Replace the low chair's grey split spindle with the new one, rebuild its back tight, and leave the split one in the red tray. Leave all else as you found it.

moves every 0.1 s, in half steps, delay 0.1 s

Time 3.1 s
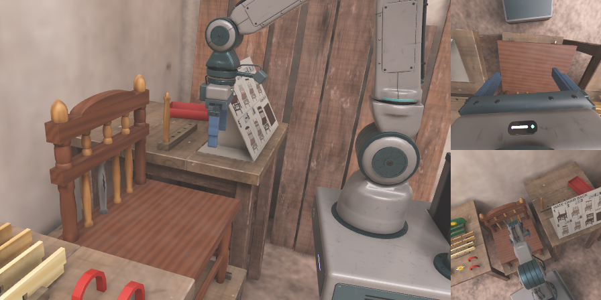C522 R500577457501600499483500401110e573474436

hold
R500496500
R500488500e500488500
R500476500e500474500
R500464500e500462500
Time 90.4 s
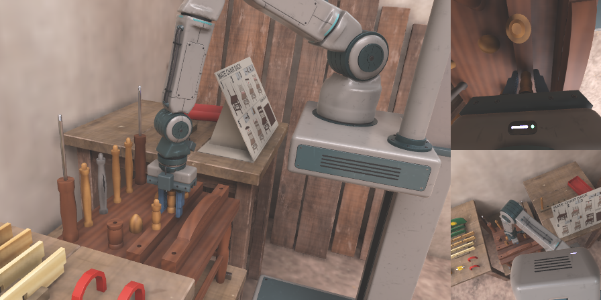C522 R475627452501600500595499469032e498484464

hold
R500500500500500500520
hold
hold
hold
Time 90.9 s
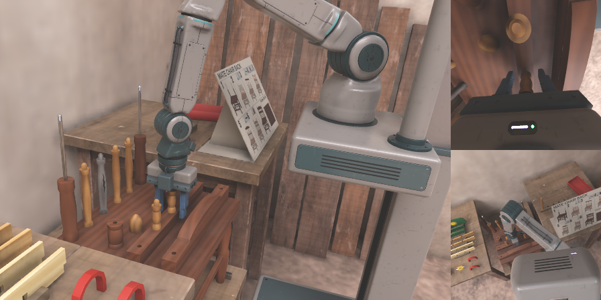C522 R475627452501600500595499469052e498484464

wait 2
R501470502
R501434502
R498402501
R489386502
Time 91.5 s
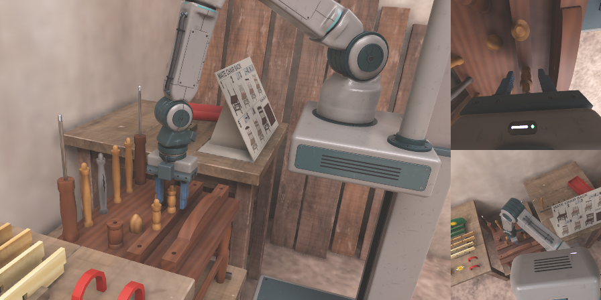C522 R475618452501600500595499469052e501478466

R462386503
R435398506e532454532
R406414509500500500500e511482528
R388428511
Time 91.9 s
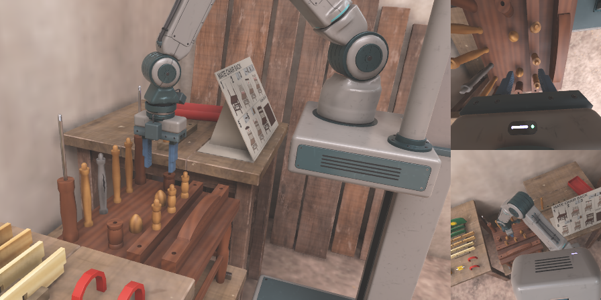C522 R465595453501600500595499469052e510464473

R376452518
R377476523
R396498520
R424514516
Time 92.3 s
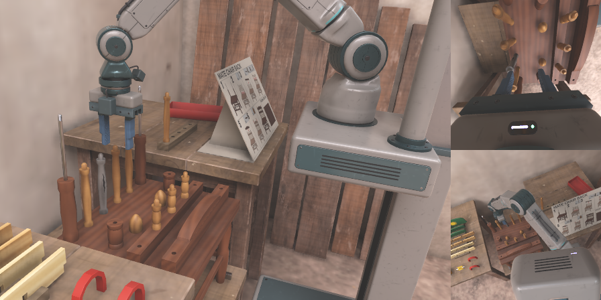C522 R439586457501600500595499469052e505469478

R459542510
R483564504
R496562500
R499544498
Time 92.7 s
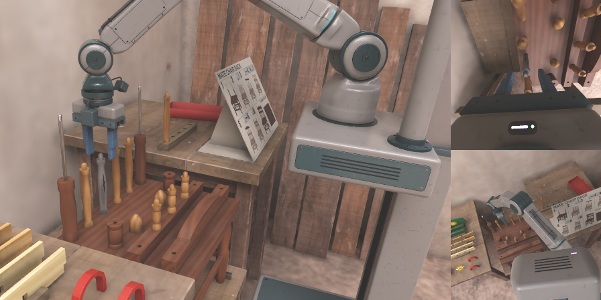C522 R431596458501600500595499469052e497481479

R500522500
R500508500500500500460
R500500500500500500460
R502500499500500500460
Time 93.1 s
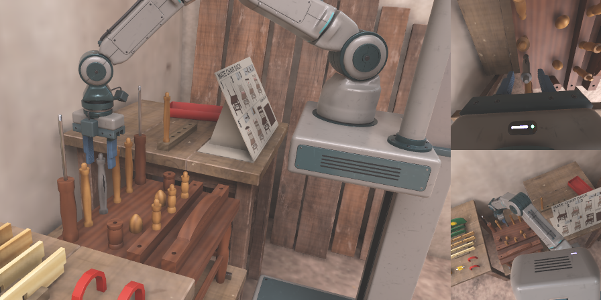C522 R431600458501600500595499469034e495485478

R502498499500500500480
hold
R501500502
hold
hold
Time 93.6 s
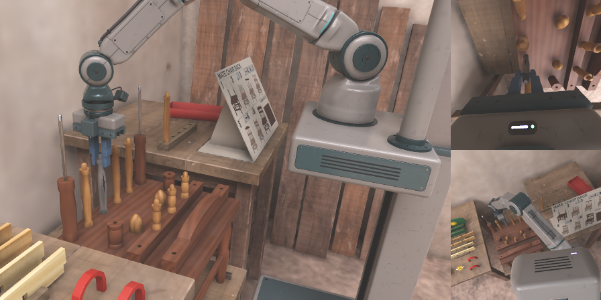C522 R431600458501600500595499469018e496485478

hold
hold
R500476500
R499454503
R494444513
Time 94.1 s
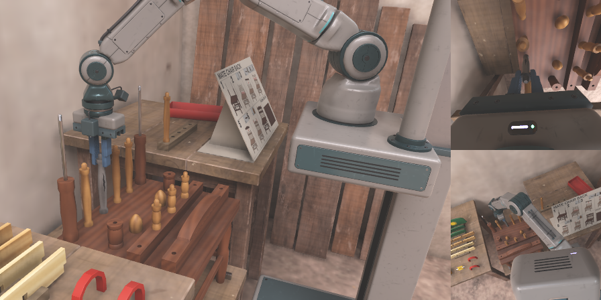C522 R431600458501600500595499469018e496483478

R483444530
R470436557
R462426584501502502500
R470430605499508503500
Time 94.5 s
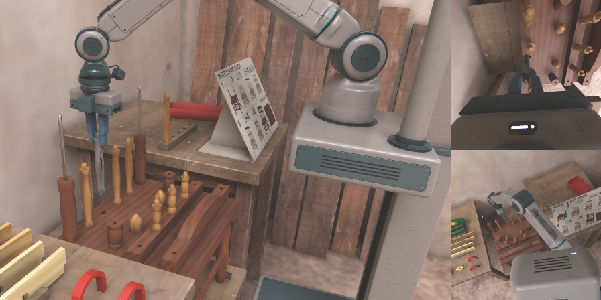C522 R429588463501600500595499469018e499478483

R486442619497514507500
R504454628498520511500
R519466633498524511500
R526472633498524511500
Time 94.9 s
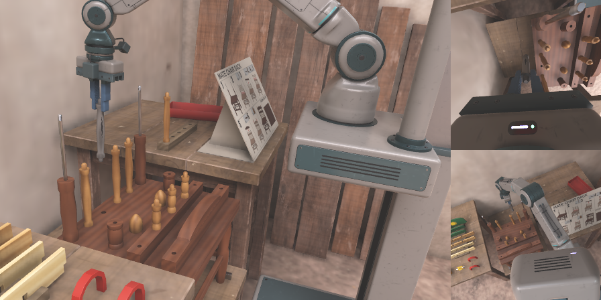C522 R423574486497600499592502462018e504471496

R529474634496526512500
R532476634496526512500
R535480632494528513500
R539484630493530514500
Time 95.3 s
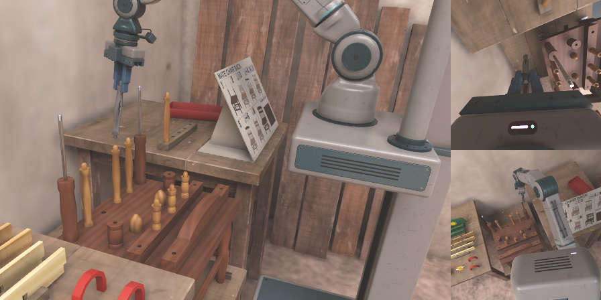C522 R430567519487599498582510443018e513464510

R543488629493532514500
R549494628491534515500
R554500625489534516500
R557502625488536518500
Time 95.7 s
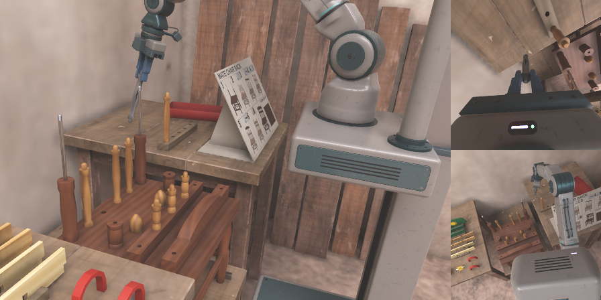C522 R439565546475597496564514424018e524460524

R560504623485536517500
R562508622483536518500e558512572
R562510622483534518500
R558510622484532515500
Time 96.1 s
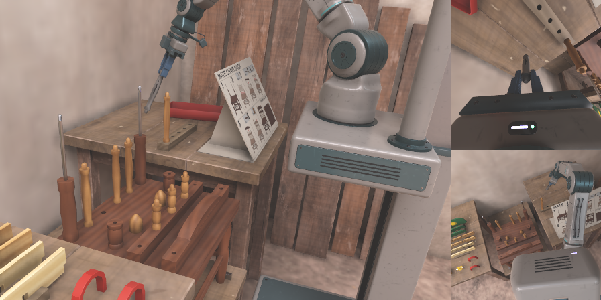C522 R452565573461592495540511409018e536461539

R553508626485528514500
R547510629488522510500
R541510630489516509500
R534510623493510507500
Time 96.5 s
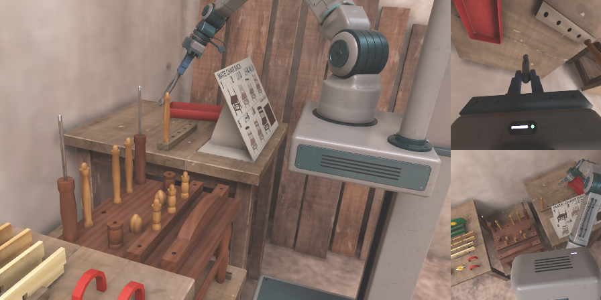C522 R463567601451587494519503402018e547469554

R529510612496508505500
R521508584497506502500
R513504553498504501500
R506502525
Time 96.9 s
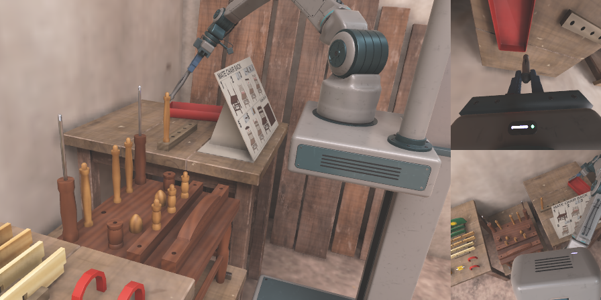C522 R469569624447585492513499401018e550484565

hold
hold
hold
hold
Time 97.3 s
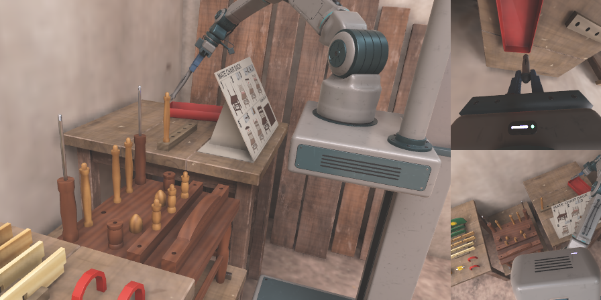C522 R470570627447585493512499401018e550486566

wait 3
R500500500
hold
hold
R519510497
R537524495
R541540497
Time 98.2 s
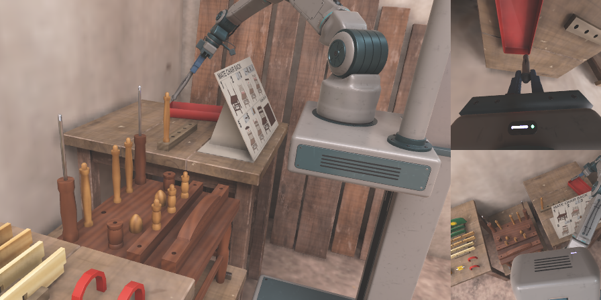C522 R473572627447585493512499401018e551486566

R531552499
R515558497
R507552500
R514538500500502493500
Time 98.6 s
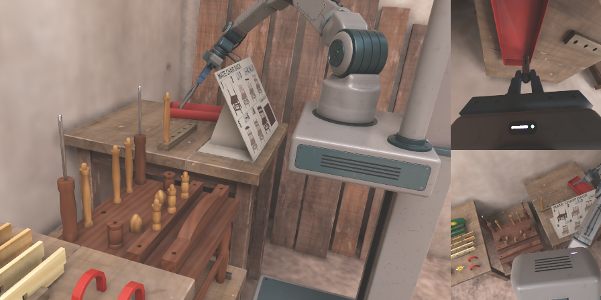C522 R478582627447585493512499401018e555488569

R527528504503502486500
R537528502503500479500
R544538505503500472500
R544546505504500469500
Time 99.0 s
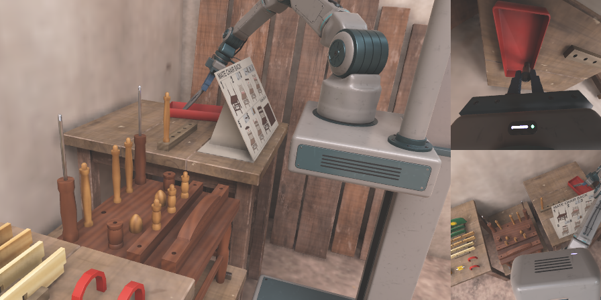C522 R485589627457590494511499401018e553490569

R544552505503500467500
R541556504503500467500
R534560504504500466500
R528558503505500468500
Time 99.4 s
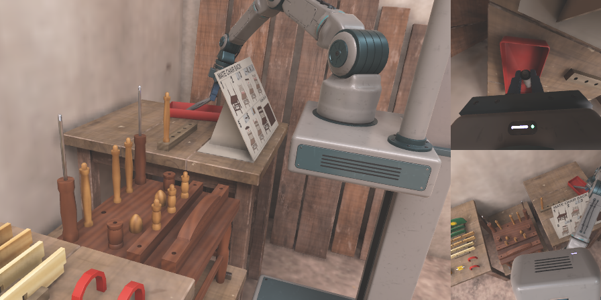C522 R494600628477597496511499401019e546494567

R523556502505500471500
R517550501504500473500
R512544500504500476500
R507536500501500480500
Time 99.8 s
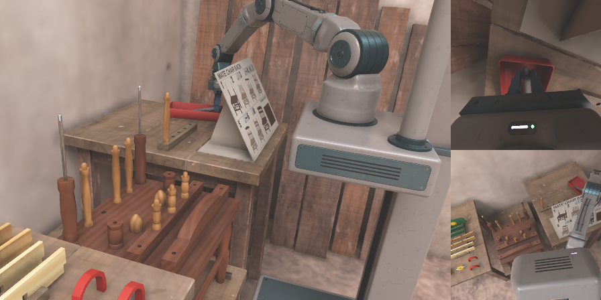C522 R498610629495600499511499401018e537502566

R504528500502500484500
R503520501501500490500
R500512500500500493500
R502508499
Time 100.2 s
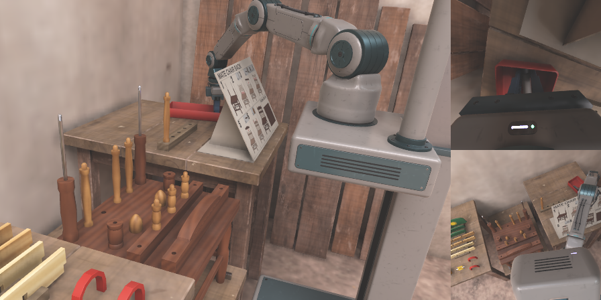C522 R499616629506600500511499401018e532509565

hold
hold
R500502500500500500516
hold
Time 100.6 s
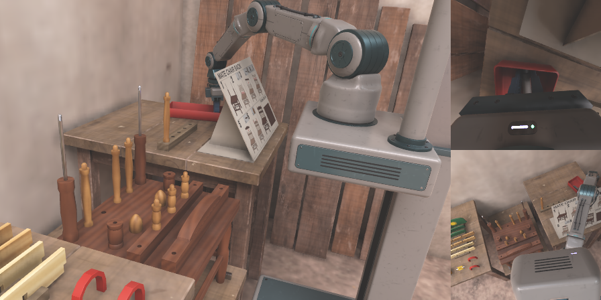C522 R499617629507600500511499401021e531511564

R500500500
hold
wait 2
R500472500
R499440498
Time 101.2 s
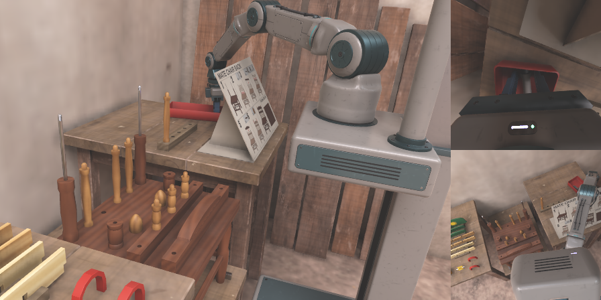C522 R499617629507600500511499401034e531511564

R493410490500496500500
R486402475499490498500
R474412445498480501500
R462430415497468502503
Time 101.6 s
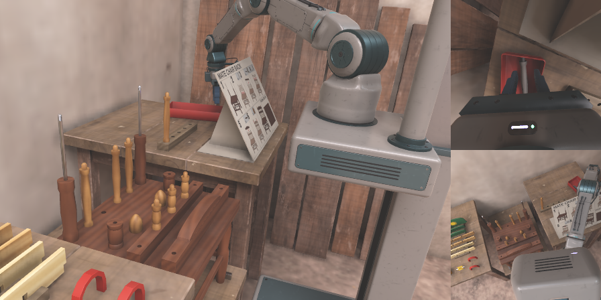C522 R497598625507600500516499401034e532497561

R454440396497460502500
R451444387497456502500e488418437
R451446384497454502500
R451448384497456502504
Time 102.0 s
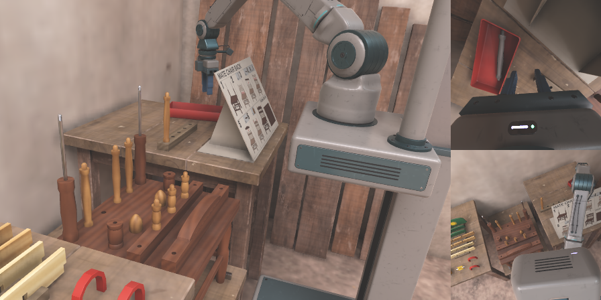C522 R487585602505600500545498411037e530477549

R451448384497456502500
R451448384497456502500
R450448385497456502500
R450450385498456501503
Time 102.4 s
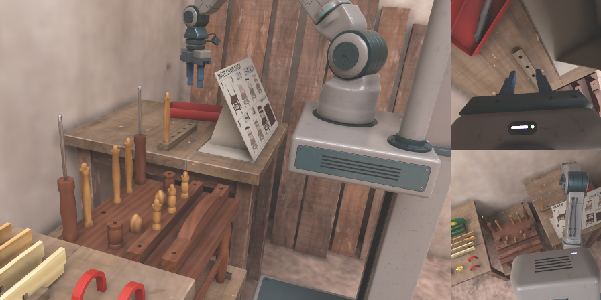C522 R477574577503600500572498431041e531463536

R449460381498456501500
R448474379498460501500
R452490386498466501500
R455500398499472503500
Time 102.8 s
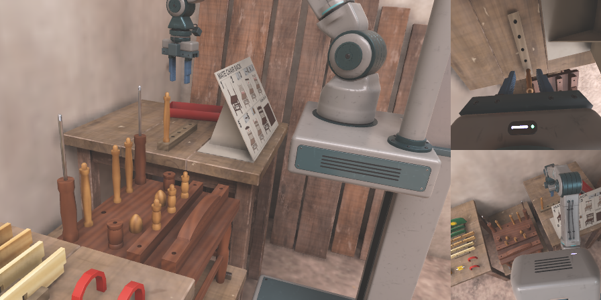C522 R466566551502600500590498457044e530455524

R467504424499482503500
R479504452498490501500
R490504478
R498502494498498501500
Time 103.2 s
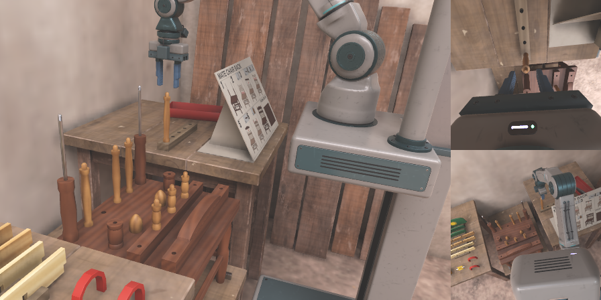C522 R460567537501600500595499468044e527455518

R500500500
R501500502500500500500
R500506500
R500528500
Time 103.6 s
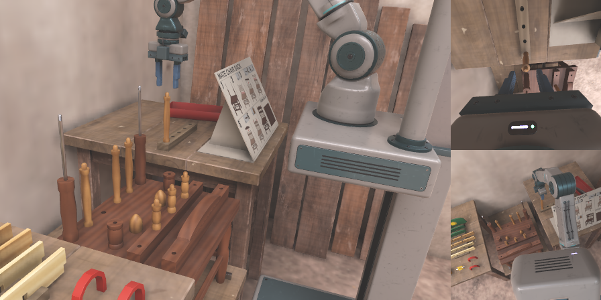C522 R460567537500600499595499469044e527455518

R500554500
R498574501
R498580501
R500568500
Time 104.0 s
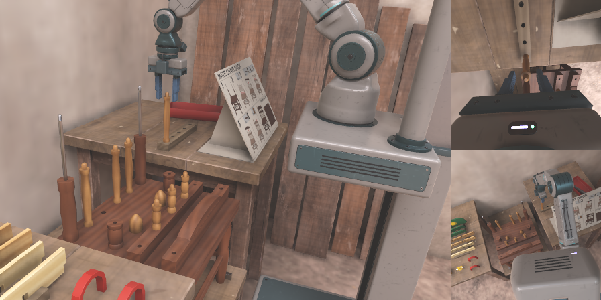C522 R459580537501600499595499469044e522459520

R500546500
R500522500
R500506500
hold
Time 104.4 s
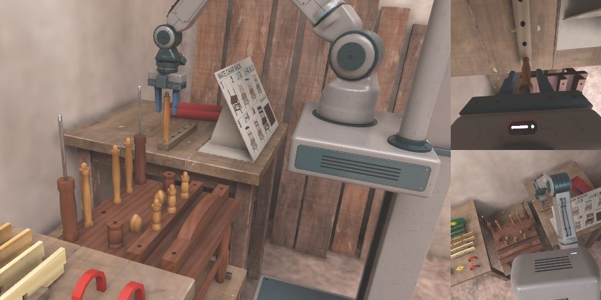C522 R459588537501600499595499468044e518465522

R500500500500500500460
R500500500500500500460
R500500500500500500465
hold
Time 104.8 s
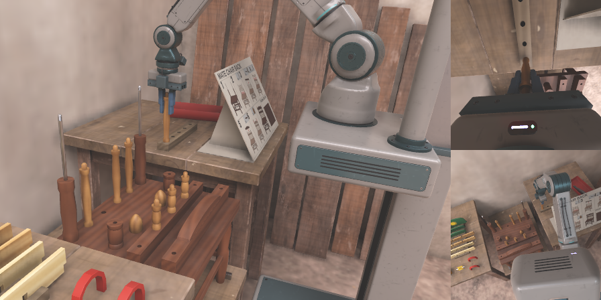C522 R459588537501600499595499468019e518465522

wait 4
R500476500
R501452497
R502450482
R503462460
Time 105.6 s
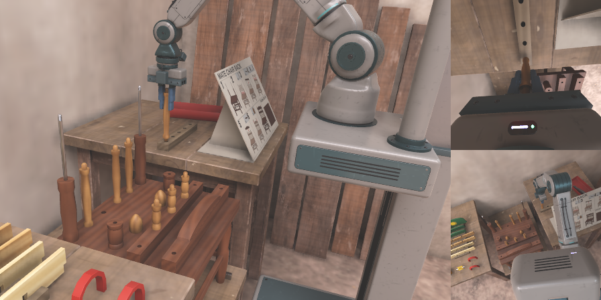C522 R459585537501600499595499469019e520462521

R504474428
R507478400
R507480381
R501482373
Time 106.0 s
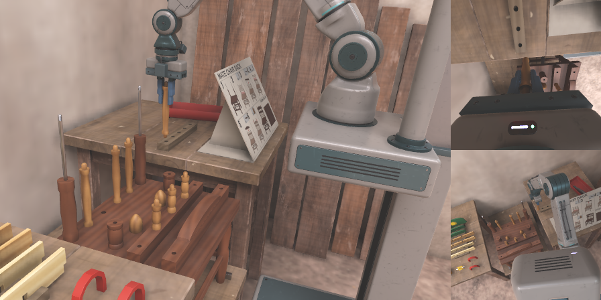C522 R460577525500600499595499468019e522456513

R490486371
R480492373
R467498376
R459504377e465520435
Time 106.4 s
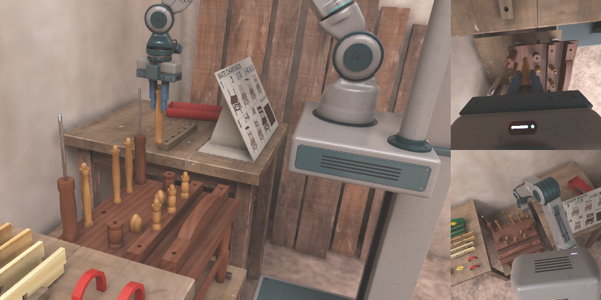C522 R459574495501600500595499468019e521453499

R452506378
R452506381
R452508396
R452514414
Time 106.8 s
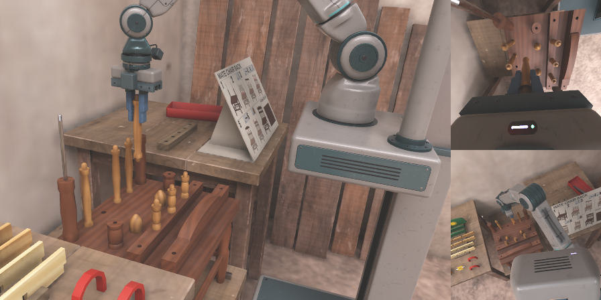C522 R449575468501600500595499468019e513458485

R444530450
R438546485
R442564506
R455576512
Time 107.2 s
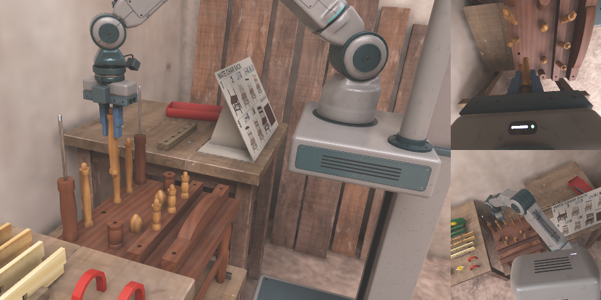C522 R437581456501600500595499469019e504470478

R475584509
R492582505
R498564501
R500544500
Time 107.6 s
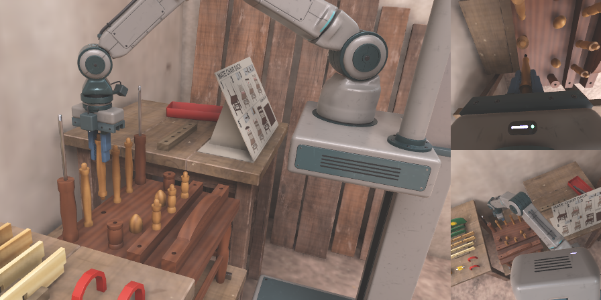C522 R431596458501600500595499468019e496484478

R501522502
hold
hold
hold
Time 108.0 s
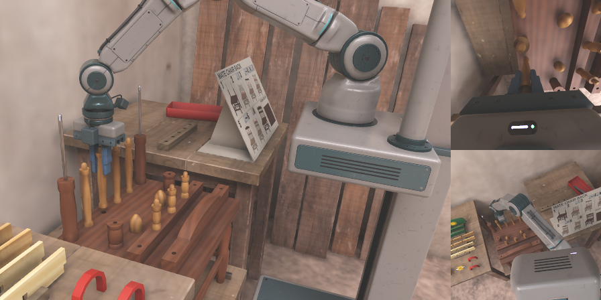C522 R431605458501600500595499469019e494488478

R500500500
R500504500
R500508500
R498510501
R500510500
